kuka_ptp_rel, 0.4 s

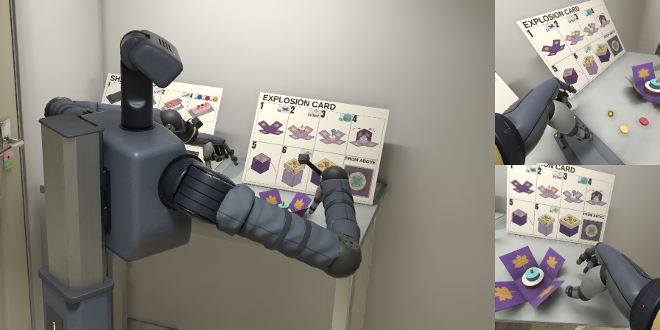R joints 57 33 -59 94 57 -48 43, 624 -34 67, 2 51 -86, 95 26 18, 34, tips 15 13 125, 15 80 125, 6 43 74, -10 40 66, -21 39 59. L joints 55 78 -63 116 59 -37 58, 543 294 85, 19 -40 -90, -98 -7 -17, 64, tips 15 7 124, 15 -100 125, 6 -43 74, -10 -40 66, -21 -39 60. Torso joints 652. Base. Camera -809 -1343 921, 62 70 -36, 76 -65 4

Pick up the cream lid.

R: PTP_REL {A1 2.64, A2 -2.80, A3 0.25, A4 -9.95, A5 17.88, A6 -1.93, A7 -17.85}
R: GRIP(31.9)
R: SET_thumb({thumb_x 0.0, thumb_y -0.6, thumb_z 0.0})
R: SET_index({index_x 0.0, index_y -1.4, index_z 0.0})
R: SET_middle({middle_x 0.0, middle_y 0.6, middle_z 1.7})
R: SET_ring({ring_x 0.0, ring_y 0.2, ring_z 1.6})
R: SET_little({little_x 0.5, little_y 0.1, little_z 1.2})
L: PTP_REL {A1 -2.37, A2 14.90, A3 0.08, A4 3.85, A5 9.13, A6 2.77, A7 -2.85}
L: GRIP(63.5)
